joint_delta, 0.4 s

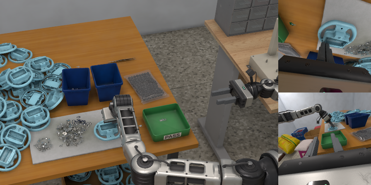R joints 63 24 -68 83 -34 37 -80, 489 103 134, 0 100 0, 100 0 0, 38. L joints 82 70 -80 77 83 -62 7, 560 486 46, 50 0 -87, 0 100 0, 1. Torso joints 219. Camera -650 806 1304, 71 -24 -66, -30 -95 3

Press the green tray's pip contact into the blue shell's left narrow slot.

L500500500500500500500499
